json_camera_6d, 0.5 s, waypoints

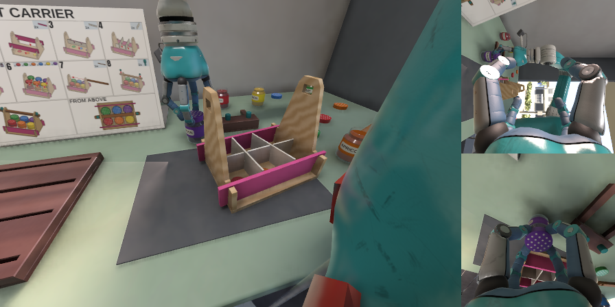R -82 -83 336, 2 81 59, 100 -2 0, 35, tips 0 -23 122, 25 0 122, 0 26 122, -24 0 122. L -219 -106 84, 52 -52 68, -61 -78 -14, 91, tips 0 52 123, 52 0 123, 0 -52 123, -52 0 123. Base. Head -49 38. Camera 184, 0 -79 -61
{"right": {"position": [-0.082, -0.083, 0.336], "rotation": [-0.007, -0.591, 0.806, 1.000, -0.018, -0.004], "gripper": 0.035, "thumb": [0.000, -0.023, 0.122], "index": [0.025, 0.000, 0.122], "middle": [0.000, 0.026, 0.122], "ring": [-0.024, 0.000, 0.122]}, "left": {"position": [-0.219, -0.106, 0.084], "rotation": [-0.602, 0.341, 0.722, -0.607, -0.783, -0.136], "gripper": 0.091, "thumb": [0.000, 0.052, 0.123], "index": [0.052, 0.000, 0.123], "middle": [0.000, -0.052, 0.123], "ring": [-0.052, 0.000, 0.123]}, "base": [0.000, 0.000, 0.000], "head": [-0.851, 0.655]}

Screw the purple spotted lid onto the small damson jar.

{"right": {"position": [-0.082, -0.083, 0.337], "rotation": [-0.004, -0.590, 0.808, 1.000, -0.017, -0.007], "gripper": 0.045, "thumb": [0.000, -0.028, 0.123], "index": [0.030, 0.000, 0.123], "middle": [0.000, 0.031, 0.123], "ring": [-0.030, 0.000, 0.123]}, "left": {"position": [-0.219, -0.106, 0.084], "rotation": [-0.602, 0.341, 0.722, -0.607, -0.783, -0.136], "gripper": 0.091, "thumb": [0.000, 0.052, 0.123], "index": [0.052, 0.000, 0.123], "middle": [0.000, -0.052, 0.123], "ring": [-0.053, 0.000, 0.123]}, "base": [0.000, 0.000, 0.000], "head": [-0.850, 0.655]}
